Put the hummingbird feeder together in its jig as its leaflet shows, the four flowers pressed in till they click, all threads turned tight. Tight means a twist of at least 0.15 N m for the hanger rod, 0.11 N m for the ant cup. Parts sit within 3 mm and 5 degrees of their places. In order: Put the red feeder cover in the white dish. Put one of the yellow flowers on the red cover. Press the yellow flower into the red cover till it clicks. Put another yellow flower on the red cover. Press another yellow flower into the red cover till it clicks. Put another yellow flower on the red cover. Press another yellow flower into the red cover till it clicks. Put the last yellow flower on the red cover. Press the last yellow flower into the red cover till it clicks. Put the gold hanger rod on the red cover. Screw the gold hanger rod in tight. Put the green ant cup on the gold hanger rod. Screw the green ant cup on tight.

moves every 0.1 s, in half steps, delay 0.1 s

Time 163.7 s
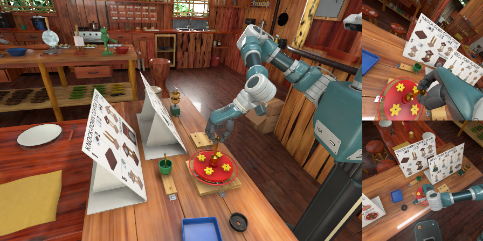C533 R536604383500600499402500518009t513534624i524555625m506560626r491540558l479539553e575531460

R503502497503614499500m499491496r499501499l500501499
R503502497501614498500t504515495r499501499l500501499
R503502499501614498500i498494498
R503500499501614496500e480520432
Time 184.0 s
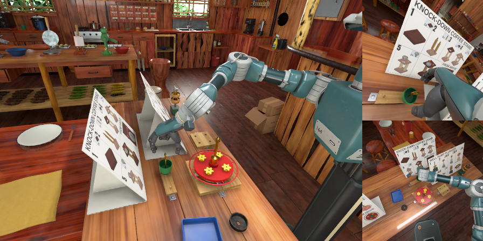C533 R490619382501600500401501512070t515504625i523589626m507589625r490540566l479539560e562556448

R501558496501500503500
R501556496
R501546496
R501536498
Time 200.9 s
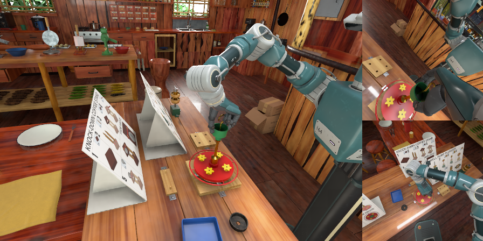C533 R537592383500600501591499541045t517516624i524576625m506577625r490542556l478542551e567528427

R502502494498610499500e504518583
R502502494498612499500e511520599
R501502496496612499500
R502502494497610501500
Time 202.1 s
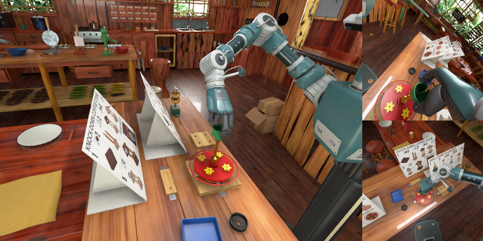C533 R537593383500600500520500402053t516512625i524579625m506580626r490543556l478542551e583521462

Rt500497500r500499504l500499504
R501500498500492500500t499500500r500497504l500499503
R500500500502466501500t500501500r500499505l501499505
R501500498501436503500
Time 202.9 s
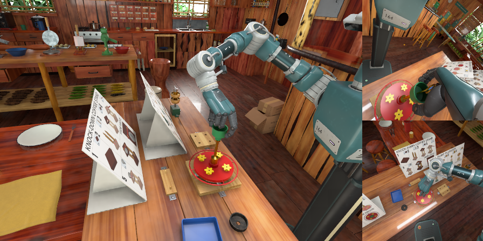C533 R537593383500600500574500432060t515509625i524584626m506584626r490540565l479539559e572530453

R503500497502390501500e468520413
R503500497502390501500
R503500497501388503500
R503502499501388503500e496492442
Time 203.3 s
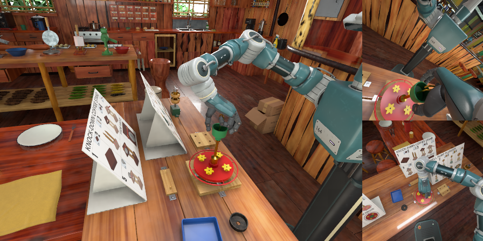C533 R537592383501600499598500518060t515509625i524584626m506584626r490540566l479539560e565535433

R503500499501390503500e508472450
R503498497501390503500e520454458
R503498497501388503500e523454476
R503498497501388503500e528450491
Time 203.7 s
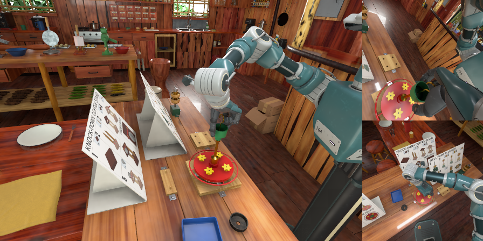C533 R536593383501600499562501579060t515509625i524584626m506584626r490540566l479539560e567529427

R503500499501390503500e529454508
R503500499501390503500
R503498499499390502500
R503498499500390500500
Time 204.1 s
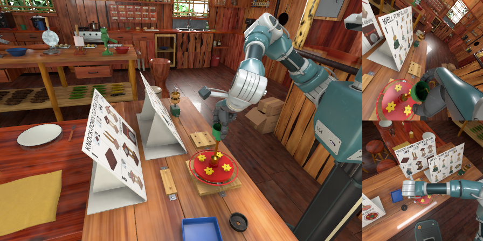C533 R537593383500600500484500599060t515509625i524584626m506584626r490540566l479539560e573520429

R503498499499390502500
R503498499499392502500
R503498499499392502500
R503498499499390502500
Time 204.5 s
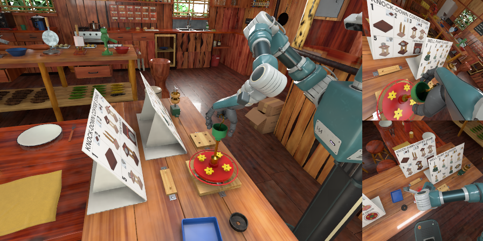C533 R537593383501600500416500555060t515509625i524584626m506584626r490540566l479539560e576520446

R503498499499390502500e527546608
R503500499500394500500t500504500i500496500m500496500
R503500499500402500500t500505500i500495500m500495500
R502500501497412501500m500495500
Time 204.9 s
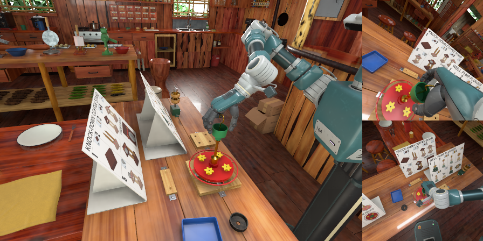C533 R537592383500600501403501477059t515510625i524584626m506584626r490540566l479539560e581529468

R500498500497444501500t500504500i500495500m500494500e513534538
R500500500498480499500t500504500i500495500m500494500
R501500496t500504500i500495500m500499500
Rt500503500i499499500m500498499
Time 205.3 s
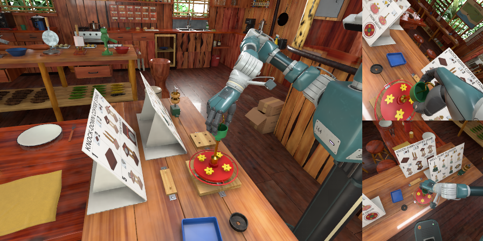C533 R537592383499600501422500438049t515514625i524578626m506578626r490540566l479539560e584536476

R503500499498504499500t501510498i499497499m500495498r500501498l500501498
R503500497501534498500t501517498i499493499m500491498r500500497l501500497
R503500497501568498500t501517497i499492499m500491498r500500497l501500497
R504500493501592498500t501517497i499490499m499489498r500500497l501501497
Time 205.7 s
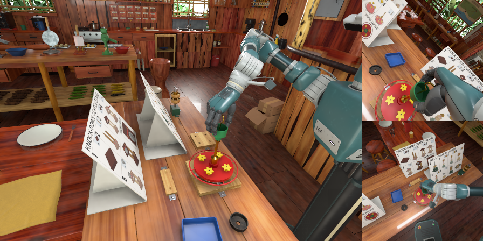C533 R537593383501600500416500446047t515516624i524578625m507578625r490540564l479539558e584534475

R504500495501604498500t502517497r500500497l501500498e476442414
R504502495503610499500r500500497l500500498
R504502495503612499500r500500497l500500498
R504502495503612499500e475474392
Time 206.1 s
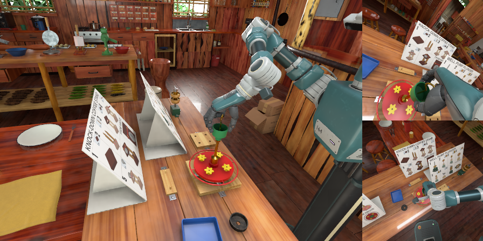C533 R537592383501600499401501517046t514516624i523577625m506577625r490540561l479540555e579523458

R503502497501610498500r500501497l500501498
R504502495501610498500
R504504495501612496500e479508417
R504504495501612496500r499501499l500501499
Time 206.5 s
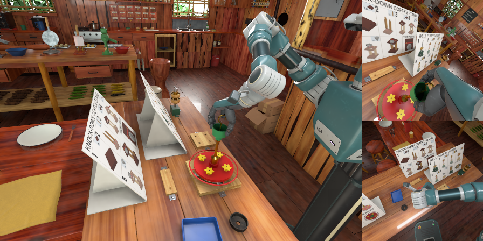C533 R537592383499600500454500589046t515516624i523577625m506577625r490541557l479541552e573520433

R504504495501610496500
R504504495499610497500
R502504494499610497500r500502499
R501502496499610497500e483526488
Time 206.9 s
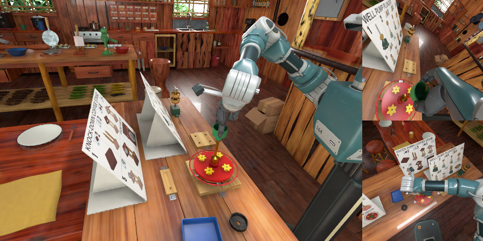C533 R537592383499600500524500597046t516516624i524577626m506577626r490542557l478541551e570524426

R501502496499610497500
R504502495498612499500
R503502497498612499500e497510535
R501502496498610499500t499517497
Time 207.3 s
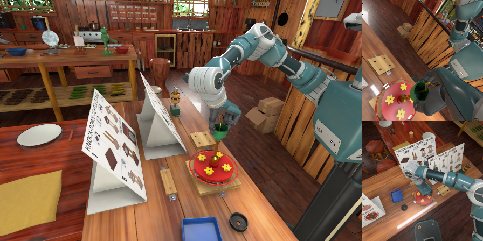C533 R537592383500600501587500548046t517516624i524577626m506577626r490543556l478541551e567528427

R501502496498610499500e502514575
R501502496498610499500e505524599
R501500496498610499500
R501500496498610499500
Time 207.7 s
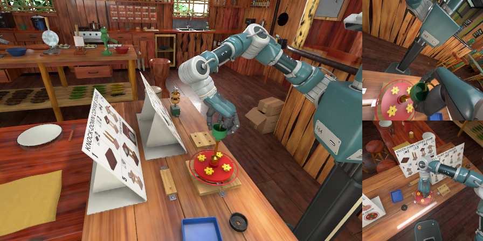C533 R537593383500600501592500460046t516516624i524576626m506576626r490543556l478541551e570530446

R503500497498610499500t499515498i500493499m500492498
R503500497498602499500t500507499i500497499m500497499
R503500497500590500500t501500500i500501500m500501500
R501500496500558500500t501499500i500502500
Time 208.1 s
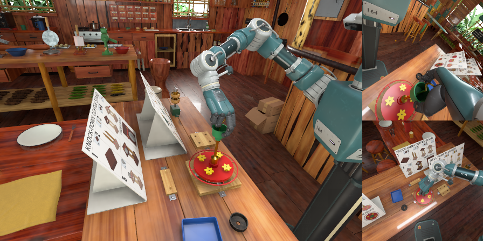C533 R537593383501600501537500407047t515515624i524576625m506577625r490543556l478541551e581522460

Rt501499500i500502500m500502500
Rt501499500i500503500m500503500
R501498498499500502500t501497500i500505500m500505500
Rt500495500i500506500m500506500r500499502l500499504
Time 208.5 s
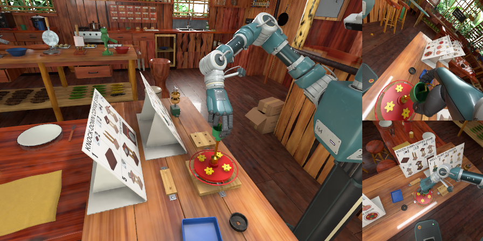C533 R537593383501600500520500402051t516512624i524579625m506579626r490543556l478541551e583521461

Rt499496500r500498506l500499503
Rt499499500r500499504l501498506
Rr500498506l501499504
Rr500499505l501499504
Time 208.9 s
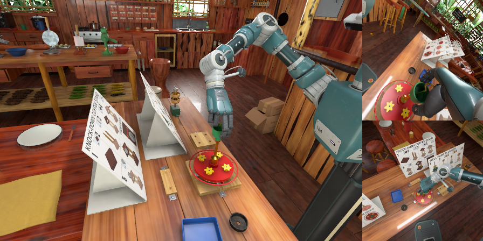C533 R537593383500600500520500402061t515508624i524584625m506584626r490541560l478540555e583521461

Rl500500502
Rr500500502
Rr500500501l500500501
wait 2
R503498497500472500500
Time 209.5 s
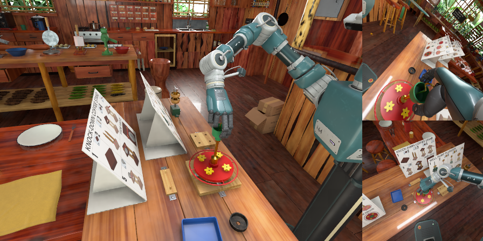C533 R537593383500600500520500402060t515509624i524584625m506585626r490540566l478539560e583521461

R501500496500440500500
R499502496500414500500
R501502496500398500500
R503500497500392500500
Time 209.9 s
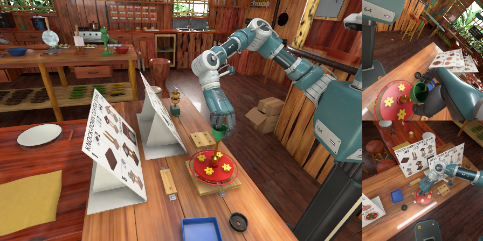C533 R536593383500600500555500417060t515509624i524584625m506585626r490540566l479539560e576527457

R503500497502390501500
R505500497501388503500e468520413
R505500497501388503500
R503500497502390501500
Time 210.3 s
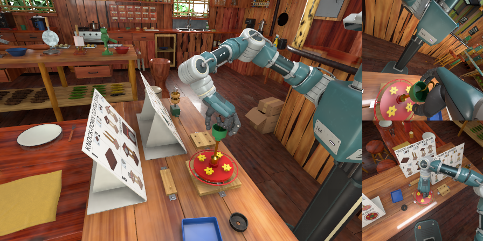C533 R536593383500600499600500494060t515509624i524584625m506585626r490540566l479539560e566534437

R503500499502390501500e492500441
R503500497501390503500e506480451
R503500497501390503500e518458458
R503500497501388503500e524452472
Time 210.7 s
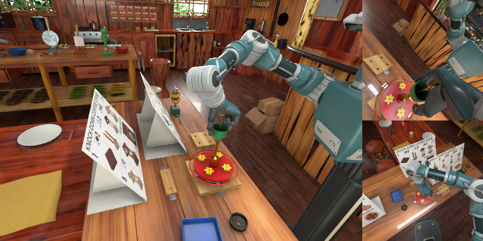C533 R536593382500600499579500561060t515509624i524584625m506585626r490540566l479539560e565533428

R503498497501388503500e528448491
R503498499501390503500e530452506
R502498501501390503500
R502500501500390500500e520476549
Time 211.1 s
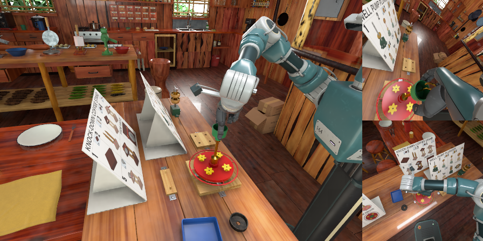C533 R536593382500600500508500600060t515509624i524584625m506585626r490540566l479539560e571522426

R503498499500390500500
R503498499499390502500e512504584
R503498499499390502500
R503498499499392502500
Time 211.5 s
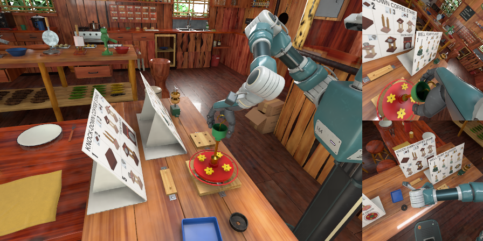C533 R537593382501600500432500573060t515509624i524584625m506585626r490540566l479539560e575519440

R503498499499392502500
R503500499499390502500e527544608
R503500499497392501500t500503500i500497500m500497500
R503498499498400499500t500505500i500495500m500495500
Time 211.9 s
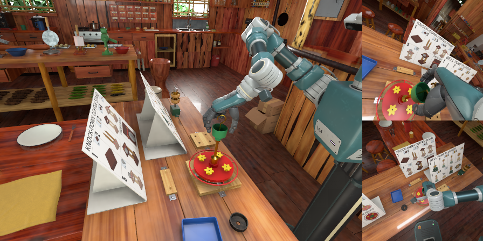C533 R537593382500600501401500490060t515509624i524584625m506585626r490540566l479539560e581528467

R502498501500408500500t500505500i500495500m500495500
R499498497497438501500t500505500i500495500m500495500e512536540
R499500497497474501500t500504500i500495500m500495500
Rt500499500i500495500m500495500
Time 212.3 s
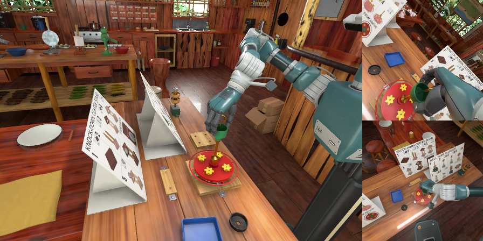C533 R537593383500600501420500440050t515514624i524579625m506579626r490540566l479539560e583535475

Ri500495500m500499500
R503500499499502497500t500505500i500499500m500498499
Rt500514498i499497499m500495498r500500498l500500498
R503500499500512500500t501520497i499494499m500492498r500500497l501500497
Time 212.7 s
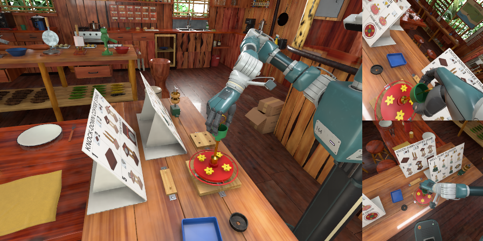C533 R537593382500600500421500438049t515513624i524575626m506577626r490540566l479539560e584536476

R503502497501546498500t501518497i499492499
R501502496501580498500i499490499m500490498r500500497l501501497
R501502496501600498500r500500497
R503502497501608498500t501517497l500500498e476444408
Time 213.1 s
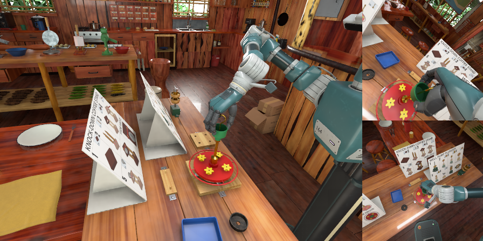C533 R537593383501600500406501466046t515516624i524576625m506577625r490540563l479539557e582531471

R503502497503610499500r500500497l500500498
R503502497503610499500
R503502497503610499500t502517497r500501497l500501498
R503504497501610496500e478490402
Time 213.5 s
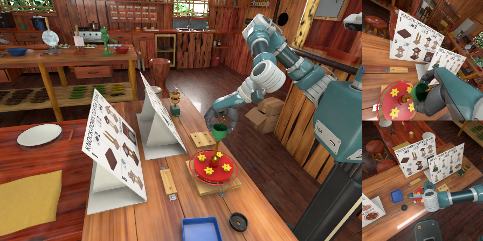C533 R536592383500600499410500544045t514516624i524576625m506577625r490540559l479540554e577521450

R505504497501610496500
R505504497501612496500r499501499l500501498
R505504497501612496500
R505504497499610497500e480524453
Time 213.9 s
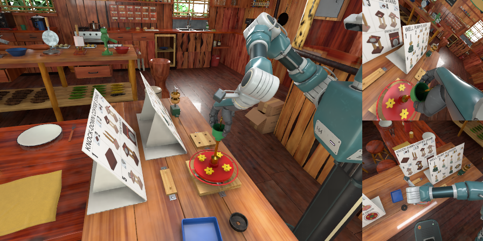C533 R536592383499600500471500596045t515516624i524576625m506577625r490541557l478541552e572521432

R506504496499610497500r500501499
R506504496499610497500
R504504495499610497500
R504504495497610497500e488522511
